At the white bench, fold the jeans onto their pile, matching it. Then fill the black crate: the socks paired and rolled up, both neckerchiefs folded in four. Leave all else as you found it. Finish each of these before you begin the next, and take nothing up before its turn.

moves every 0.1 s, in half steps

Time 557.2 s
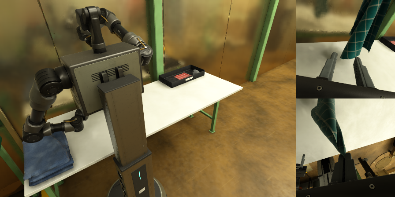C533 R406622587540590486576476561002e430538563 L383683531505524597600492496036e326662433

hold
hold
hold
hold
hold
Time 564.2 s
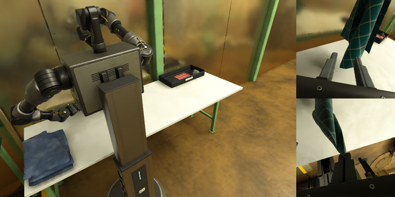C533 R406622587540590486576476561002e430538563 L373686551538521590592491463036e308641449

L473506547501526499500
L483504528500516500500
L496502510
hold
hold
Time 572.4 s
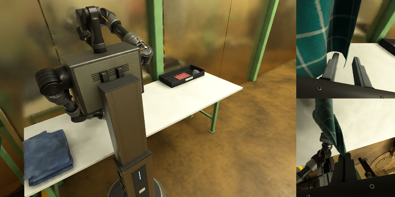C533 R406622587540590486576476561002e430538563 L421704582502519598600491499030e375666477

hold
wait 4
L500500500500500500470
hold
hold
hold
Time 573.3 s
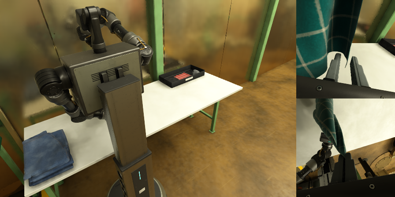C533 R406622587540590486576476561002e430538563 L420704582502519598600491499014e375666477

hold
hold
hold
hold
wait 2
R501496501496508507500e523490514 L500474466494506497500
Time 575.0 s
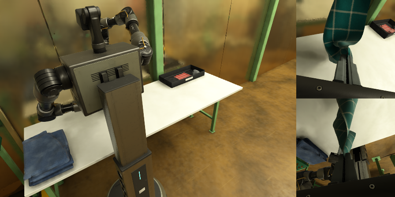C533 R409622588498591458596513525002e464542585 L406673550520546586598491482002e330654469

R513508493486528523500 L439448459486510523500
R513506493487524518500 L448456468487508518500
R510506493489520514500 L458466472489506517500
R507506493490518513500 L460472475489506514500
R507506493492518514500 L458474475489506514500e473274615
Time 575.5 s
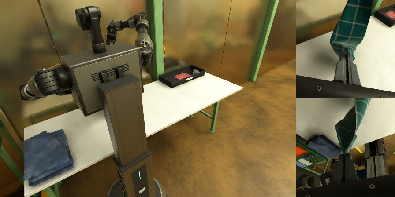C533 R412623586477584452596528504002e486553593 L395662543518556581597504475002e311623480

R507506493492518514500 L450478476489504517500e509274607
R510506490490520516500 L449478477487504518500e534286590
R510504487489522517500 L446470477484506524500e564282578
R508504486487524518500e575558504 L442464476483510531500e576290556
R506504486487524518500 L438460477483512537500e575314532
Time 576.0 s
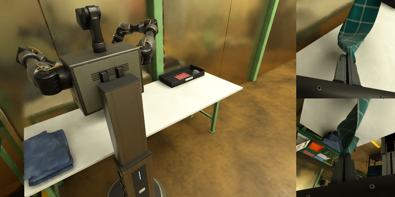C533 R414625583457575451590541483002e503564595 L383654537512567573592519467002e318573499

R506506486486526520500 L436460479483512537500e561346504
R504504484486526520500 L439456482483512537500
R503506483486524520500 L442458482483512537500
R503504483489524520500 L443458483483514537500
R504504484489526520500 L443458486483514537500
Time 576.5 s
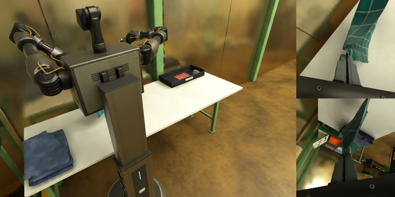C533 R415626579434561455576552460002e521577592 L368643533497578562578541452002e328543495

R504504484487526518500 L443460489483514537500
R503504483486526520500 L445460490484514535500
R503504483486526520500 L448462493484514535500
R503504483486526520500 L448462496484514535500e525450475
R503504480486524520500 L451462499484514535500
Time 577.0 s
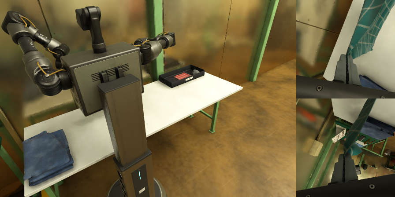C533 R415627575417543466555557439002e535586586 L354634531479582553556555437002e331528487

R503504480489524520500 L453464501484514535500
R501502484492518514500 L466474503489510525500
L483488500493504513500
R499500499499502501500
hold
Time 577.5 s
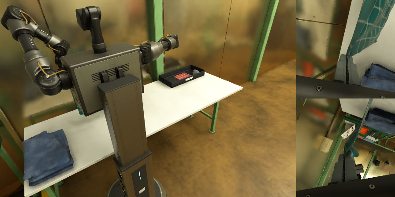C533 R416628573410535473543557431002e540590583 L349629531470582549543557430002e335523484

hold
hold
hold
R501500499
L500500500
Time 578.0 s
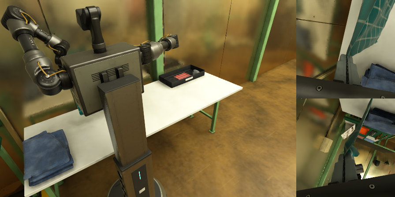C533 R416628573410535473543557431002e540590583 L349629531470582549543557430002e335523485

R500502500 L499502501
R500510500e500508500 L500512500e500510500
R500526500e500524500 L500528500e500526500
R500544500e499542501 L501544499e499542501
R500554500e499548501 L500552500e499550504
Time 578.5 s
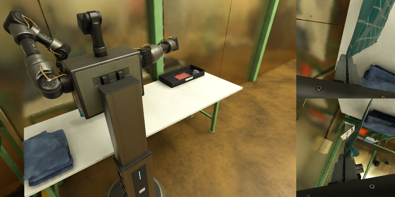C533 R416635573410535473544558431002e540595583 L349636531470582549544557430002e335528485

R500554500e499550501 L500554500e500552506
R500546500e500548500 L499548501e500546500
R500534500e501544499 L499534499e500536489
R500516497 L499514499
R500504497
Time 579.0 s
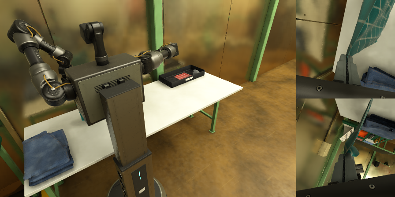C533 R416643573410535473544557431002e540606583 L349645531470582549543557430002e335538484

L501500499
hold
L500502500
hold
hold
hold
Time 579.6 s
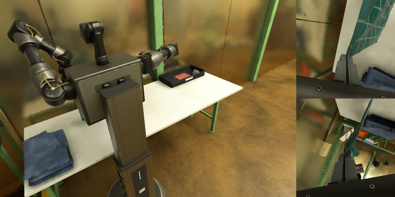C533 R416643573410535473544557431002e540605583 L349645531470582548543557430002e335538485

hold
hold
hold
R501518504497496506500 L496518501
R501536507494494508500 L493536501
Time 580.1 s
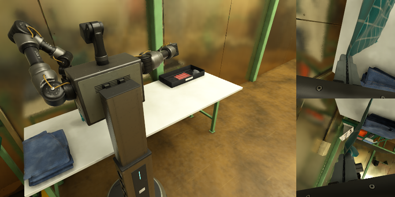C533 R416646573410533471544558431002e540606583 L349647531470582548544557430002e335539485

R499546513492492511500 L490546504
R496546516492492511500 L489546509e475552528
R493546516493490513500 L487548513e465562524
R492546517494492511500 L486548514e465564521
R489550520496494507500 L484550516501502501500e462570518
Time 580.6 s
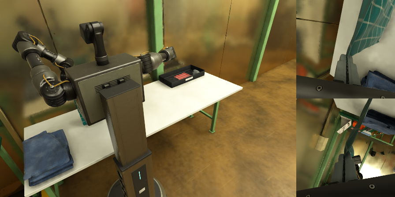C533 R415657577410522462543557431002e535614585 L345659534470582548543557430002e328553492

R487552524 L483550520e458574514
R483554528 L480554525
R479554533 L479554533
R476556538501502499500 L476556538e460578500
R473556541 L473556541e456584493
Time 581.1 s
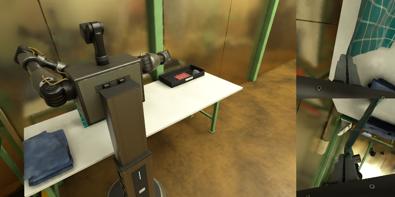C533 R410671585410522462543558431002e526621588 L340673542470582549543557430002e319572495

R472556542 L472556542
R469556542 L472554545
R470552544501502499500 L473552544
R473550544 L476550544
R475550542500504497500 L476548544
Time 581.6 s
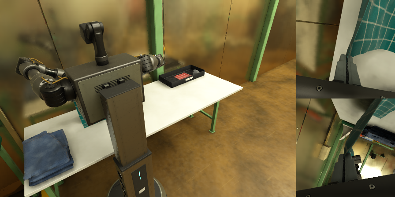C533 R402685597410523462544557431002e513630591 L333687553469582549543558430002e314588495

R472550542500504497500 L473548544e490556499
R470548544503504497500 L473548544e489564494
R470546544503504497500 L472546545
R470544544503504497500 L472544545
R472540545501504496500 L473538547
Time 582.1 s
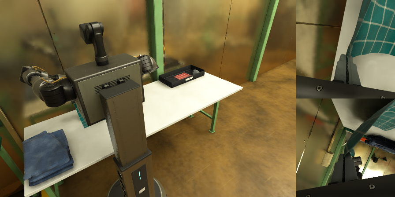C533 R395697608410525465543557430002e499638590 L326699565469582549543558430002e313602495

R473534544 L476532544
R473528544503504497500 L475526542
R472524542504504496500 L473522541
R472522542503504494500 L472518542
R472518542503504494500 L475516542
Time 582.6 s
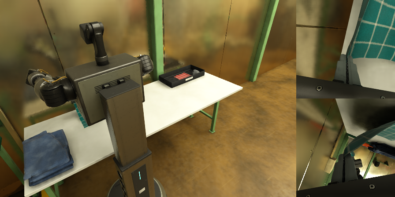C533 R388704619410529467544557430002e481644588 L319705576469582549543558430002e317608498

R475514540503504497500 L477512540
R484506524 L486506525
R494502508501502499500
hold
hold
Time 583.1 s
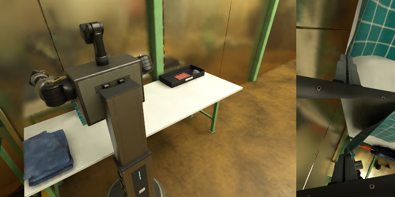C533 R386705623410531469543557430002e471646586 L317707580469582549543558431002e319611500

hold
hold
hold
hold
hold
